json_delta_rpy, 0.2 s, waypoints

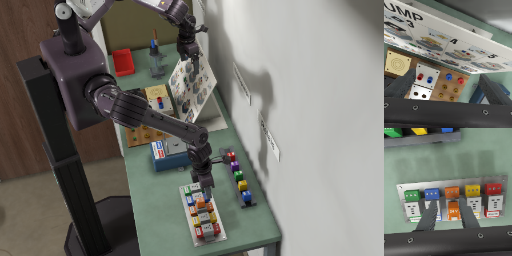R 288 -494 101, 7 -2 -100, -27 -96 0, 37. L 511 26 268, 0 0 -100, 0 -100 0, 110. Base. Camera -224 -1525 1451, 31 67 -67, 88 -48 -7

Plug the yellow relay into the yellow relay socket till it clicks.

{"right": {"position": {"x": 80.6, "y": 1.6, "z": 0.0}, "rotation": {"roll": -0.3, "pitch": -0.5, "yaw": -0.3}}, "left": {"position": {"x": 1.4, "y": -0.7, "z": -0.1}}, "base": {"forward": 0.3, "left": 0.4, "turn_left": 0.0}}
